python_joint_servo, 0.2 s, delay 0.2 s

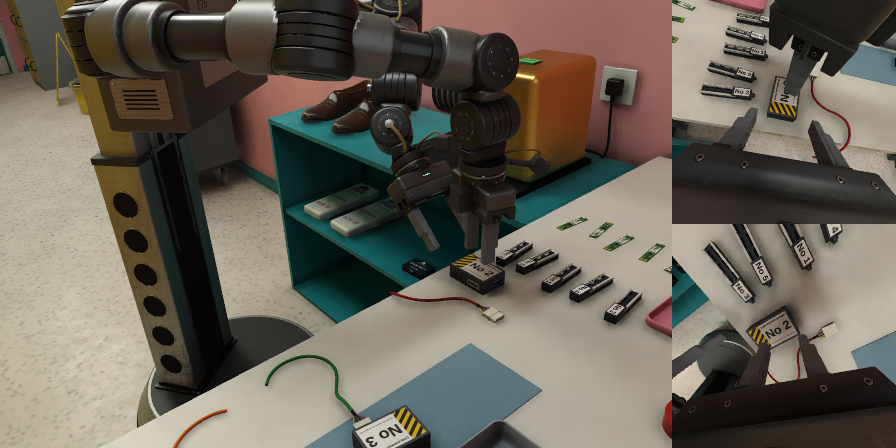R joints 93 17 -113 61 -72 13 102, 639 -229 71, 0 -1 -100, 56 -83 0, 40. L joints 82 -8 -109 78 -35 -34 -55, 587 -174 61, 55 -45 -71, -63 -78 0, 72. Torso joints 688. Camera 682 -1015 542, -29 83 -47, 95 29 -8
right.servo_j([1.622, 0.291, -1.975, 1.068, -1.252, 0.223, 1.785])
right.gripper.move(0.040)
left.servo_j([1.432, -0.134, -1.911, 1.362, -0.608, -0.601, -0.963])
left.gripper.move(0.072)
torso.move(0.688)

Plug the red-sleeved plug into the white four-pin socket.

right.servo_j([1.594, 0.338, -1.957, 0.961, -1.266, 0.232, 2.439])
left.servo_j([1.420, -0.161, -1.920, 1.291, -0.584, -0.568, -0.993])
torso.move(0.691)
